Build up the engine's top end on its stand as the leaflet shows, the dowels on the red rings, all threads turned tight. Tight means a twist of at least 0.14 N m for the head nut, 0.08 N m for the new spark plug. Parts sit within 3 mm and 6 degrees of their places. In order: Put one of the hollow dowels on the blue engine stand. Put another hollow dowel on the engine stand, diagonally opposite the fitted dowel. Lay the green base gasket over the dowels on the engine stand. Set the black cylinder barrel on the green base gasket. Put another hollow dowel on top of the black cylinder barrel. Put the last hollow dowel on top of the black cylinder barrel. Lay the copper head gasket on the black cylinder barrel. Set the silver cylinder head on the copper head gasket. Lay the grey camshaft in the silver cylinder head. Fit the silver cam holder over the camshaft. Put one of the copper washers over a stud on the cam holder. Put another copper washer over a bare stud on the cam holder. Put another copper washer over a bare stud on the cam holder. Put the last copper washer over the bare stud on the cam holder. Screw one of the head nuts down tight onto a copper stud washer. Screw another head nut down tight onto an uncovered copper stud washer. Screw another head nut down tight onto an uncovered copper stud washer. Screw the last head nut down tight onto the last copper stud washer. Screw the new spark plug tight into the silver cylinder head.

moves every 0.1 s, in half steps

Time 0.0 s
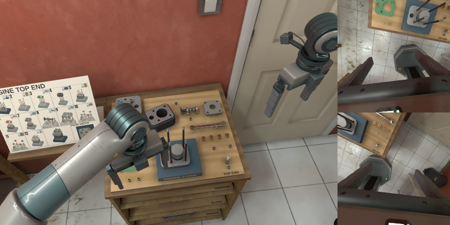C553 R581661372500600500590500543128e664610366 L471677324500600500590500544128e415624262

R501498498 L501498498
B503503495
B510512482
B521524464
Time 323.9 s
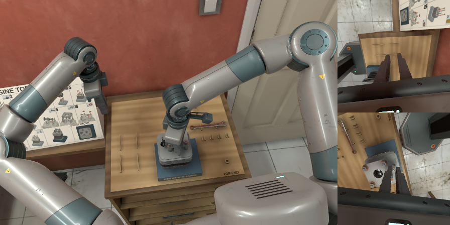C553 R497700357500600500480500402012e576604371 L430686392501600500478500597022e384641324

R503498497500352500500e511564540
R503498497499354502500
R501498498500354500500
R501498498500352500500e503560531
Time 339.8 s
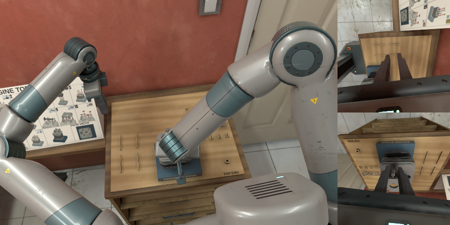C553 R497703354502593537400500506025e554580341 L430686392501600500478500597022e384641324

R517394452500500500540
R533388444500500500540
R551386439500500500540
R563390438500500500540
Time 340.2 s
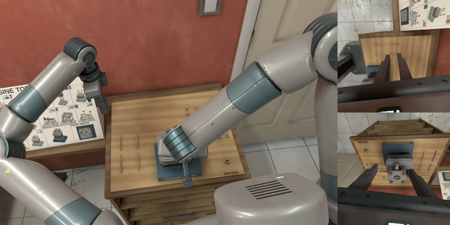C553 R502686346502593537400499506105e565572335 L430686392501600500478500597022e384641324

R560406443500500500534
R551424454
R536450470
hold
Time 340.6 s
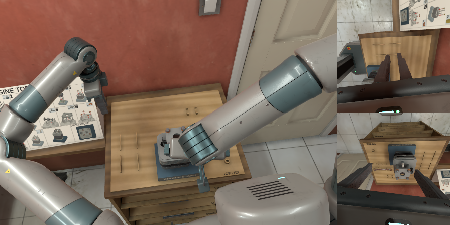C553 R509675339501593538400499506128e578566329 L430686392501600500478500597022e384641324

R509488492
hold
hold
hold
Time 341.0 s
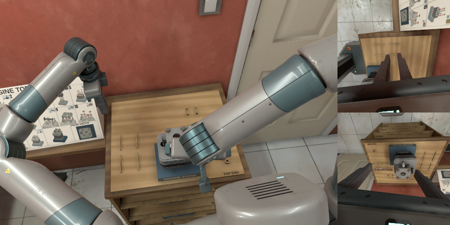C553 R510674339502593537400500506128e579566329 L430686392501600500478500597022e384641324

hold
hold
hold
hold
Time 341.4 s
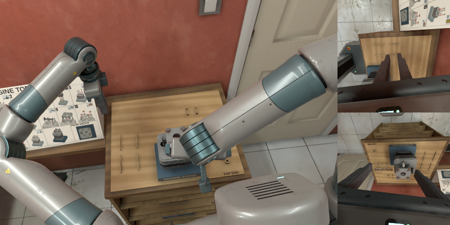C553 R510674339502593537400500506128e579566329 L430686392501600500478500597022e384641324

hold
hold
hold
hold
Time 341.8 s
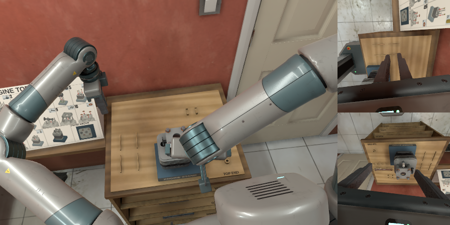C553 R510674339502593537400500506128e579566329 L430686392501600500478500597022e384641324

done
